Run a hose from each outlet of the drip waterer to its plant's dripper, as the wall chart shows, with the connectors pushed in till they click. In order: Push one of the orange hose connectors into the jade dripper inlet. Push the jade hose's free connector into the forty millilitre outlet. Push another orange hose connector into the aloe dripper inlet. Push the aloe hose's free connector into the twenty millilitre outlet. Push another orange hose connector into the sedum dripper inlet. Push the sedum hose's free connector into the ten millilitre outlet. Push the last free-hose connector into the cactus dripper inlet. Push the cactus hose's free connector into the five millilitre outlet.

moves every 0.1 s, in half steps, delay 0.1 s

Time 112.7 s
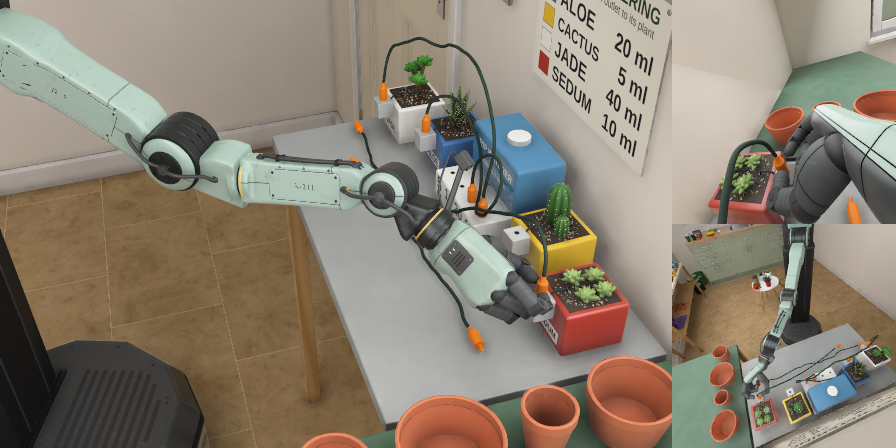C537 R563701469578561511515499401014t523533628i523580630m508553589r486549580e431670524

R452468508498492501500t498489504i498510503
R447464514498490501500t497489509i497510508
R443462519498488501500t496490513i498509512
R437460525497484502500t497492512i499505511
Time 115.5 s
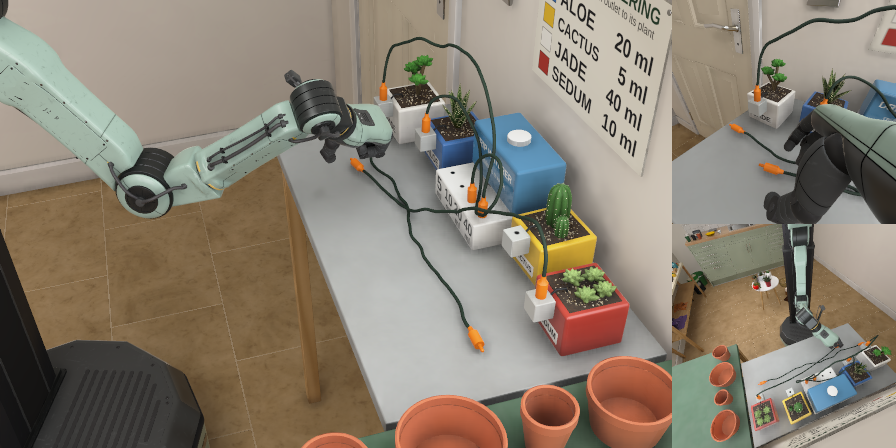C537 R497708580478587543589500546045t518513645i520600647m508553589r486549580e409700547

R500502500
hold
R500500500
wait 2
R496510505
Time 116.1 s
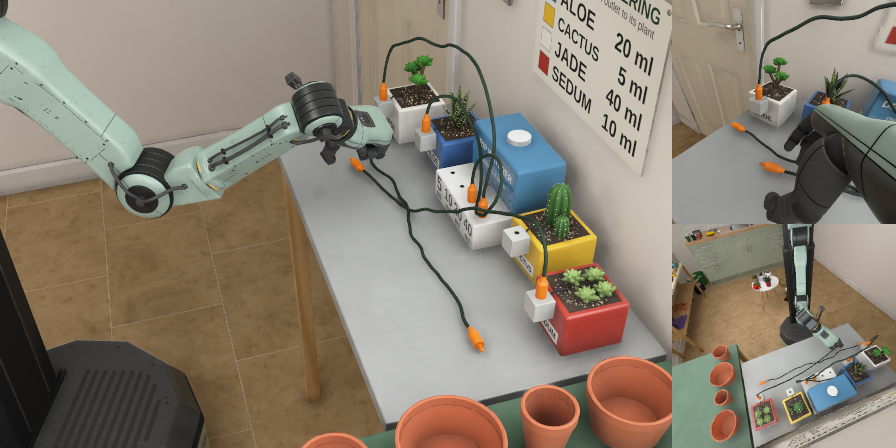C537 R497709580478587543588500547045t518513645i520600647m508553589r486549580e409700547

R493522512
R491534516
R491540518
R493536512
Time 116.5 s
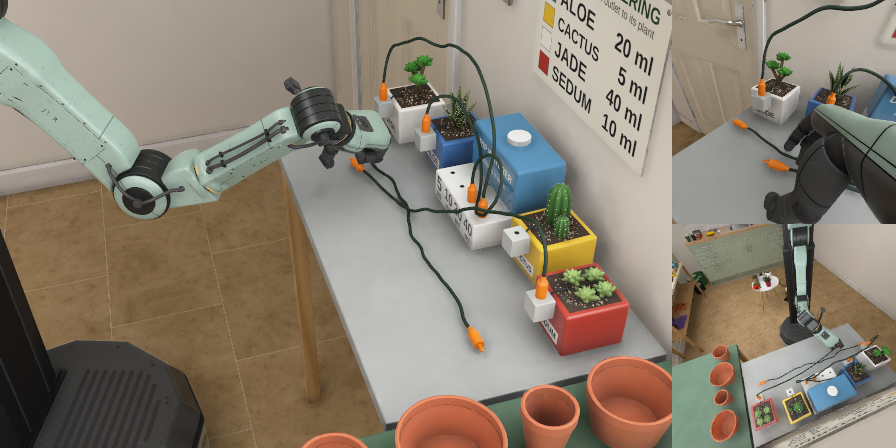C537 R496714582477587543588500547045t518513645i520600647m508553589r486549580e407702548

R496530505
R498520501500502500500
R500512500
R496508498500496500500
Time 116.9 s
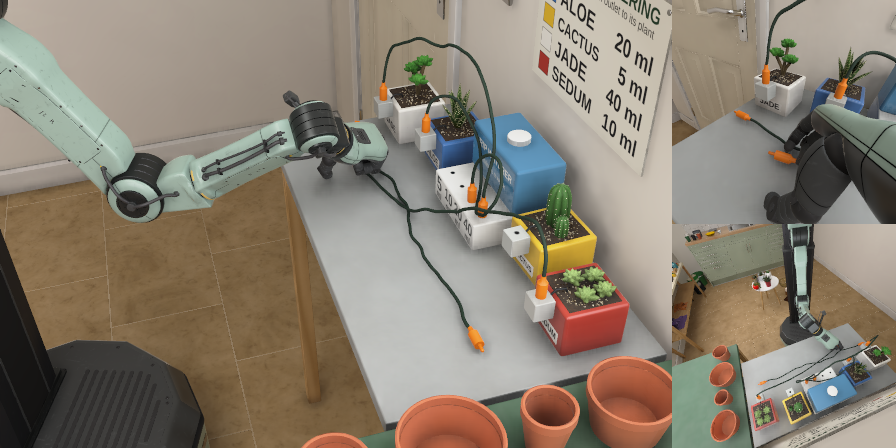C537 R495720584478587543589500546045t518513645i520600647m508553589r486549580e404704549

R492504496500492500500t501500500
R491502494500492500500
R491500494500492500500t501500498i500498497
R495498496t500502499i500497500
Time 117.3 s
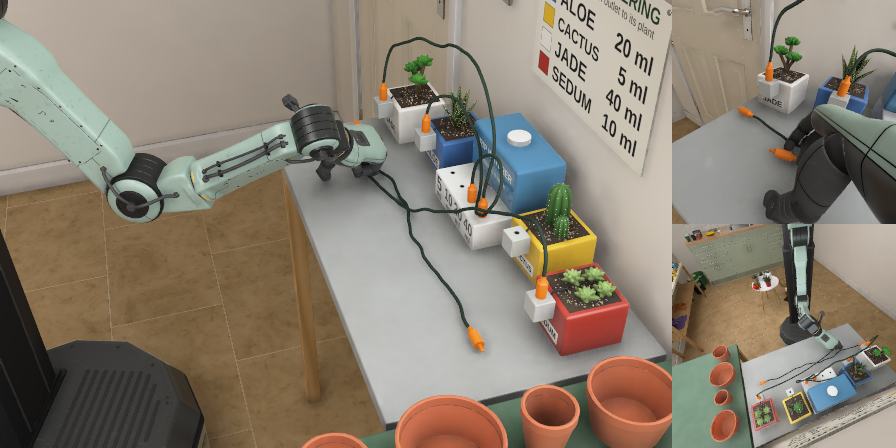C537 R494721583475587542586500551043t520514645i520600647m508553589r486549580e404704549

R498494501500498500500t500508498i500493500m500500498r500500498
R499496503t501514497i501487499m500500496r500500496
R501502504t500499497i500501498m500500501r500500501
R503508505t501497492i500503492
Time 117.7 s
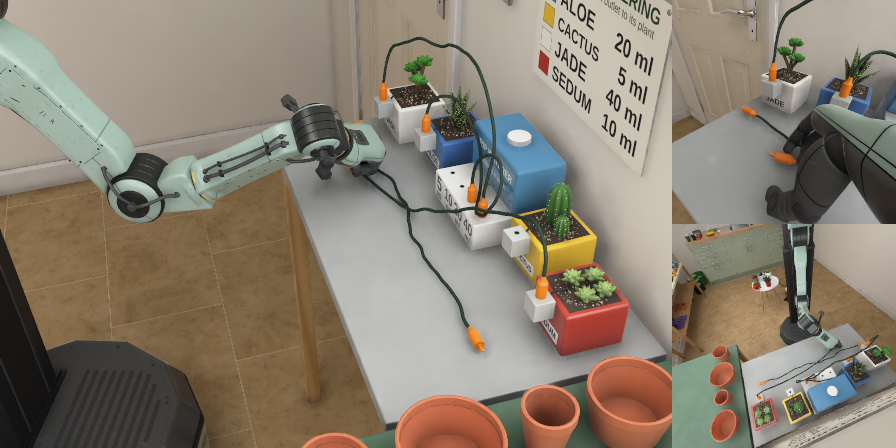C537 R493720583475587541585500552028t520524642i520589645m508553586r486549577e405704549

R503510505i500504492
R503508505t501501492i501499492
R504508507t501504493i501497492
R504508507t501505494i501496493
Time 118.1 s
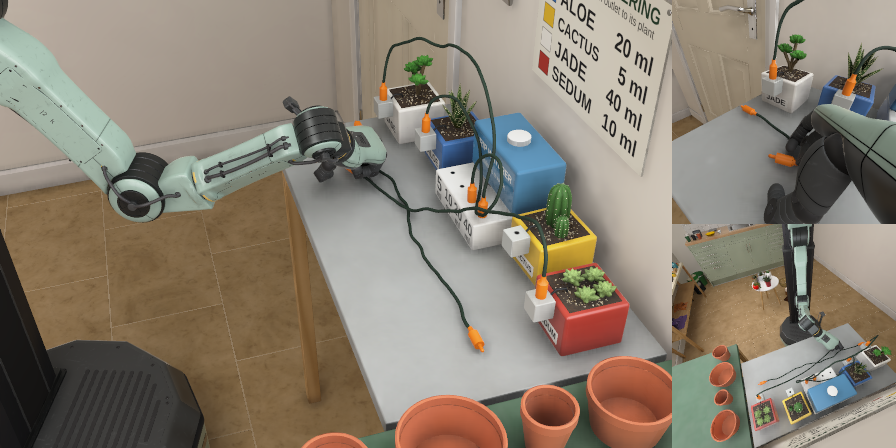C537 R494722584474587542585500552034t521520634i521593637m508553590r486549580e405704549

R503510505t501504497i501496496
R506510506i501495499
R509508506t500502500i501495500
R511504505i501495500
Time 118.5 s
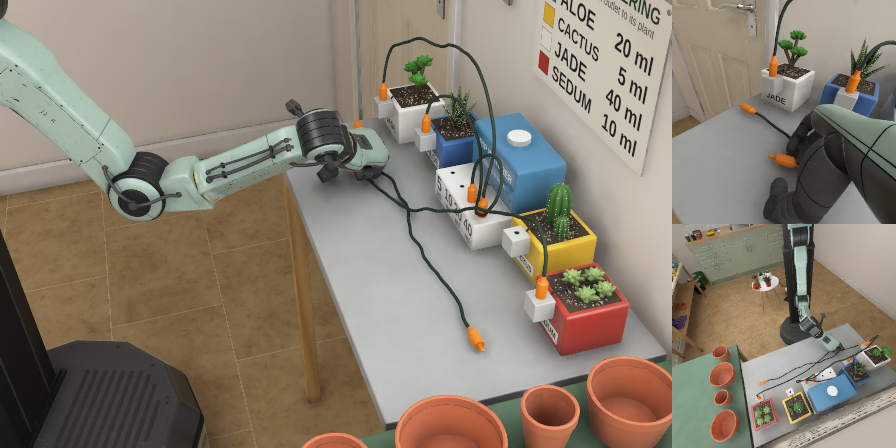C537 R495725585474587542585500552026t522525629i522587630m508553590r486549580e405703550

R511504505t500503500i500495500
R508506504t500504500i500496500
R507506503t500504500i500495500
R506506501t500504500i501495500
